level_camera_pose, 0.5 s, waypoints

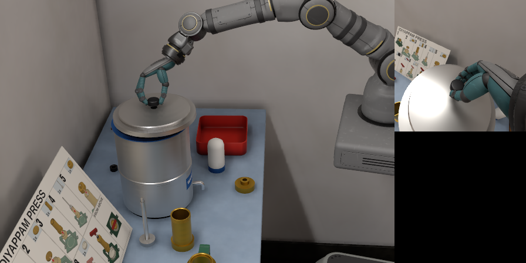R -148 720 1321, -2 87 -50, -100 0 4, 25, tips 13 21 104, 18 57 105, 3 59 105. Base. Camera 1780, -3 53 85, 100 5 0
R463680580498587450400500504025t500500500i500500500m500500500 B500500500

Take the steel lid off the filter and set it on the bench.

R491675564508587451402500483010t502518495i499487497m500494498
